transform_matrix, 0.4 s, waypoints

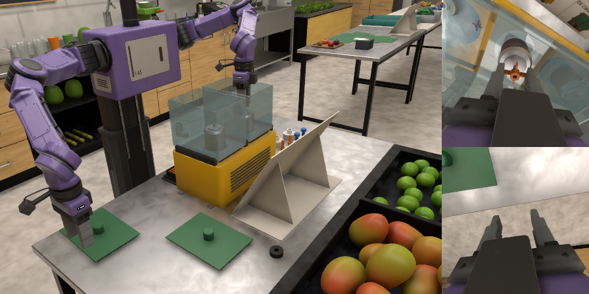R 519 -594 146, 1 0 -100, 100 0 1, 54. L 507 103 276, 0 0 -100, 30 -95 0, 39. Base. Camera 1238 -884 718, -58 68 -45, 77 64 -4
right matrix: -0.004 1.000 0.006 0.519 1.000 0.004 0.000 -0.594 0.000 0.006 -1.000 0.146; gripper: 0.054
left matrix: 0.954 0.300 0.001 0.507 0.300 -0.954 -0.005 0.103 -0.001 0.005 -1.000 0.276; gripper: 0.039
base: 0.000 0.000 0.000

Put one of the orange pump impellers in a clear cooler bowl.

right matrix: -0.004 1.000 0.005 0.519 1.000 0.004 -0.001 -0.594 -0.001 0.005 -1.000 0.146
left matrix: 0.954 0.301 0.001 0.506 0.301 -0.954 -0.005 0.104 0.000 0.005 -1.000 0.264; gripper: 0.029
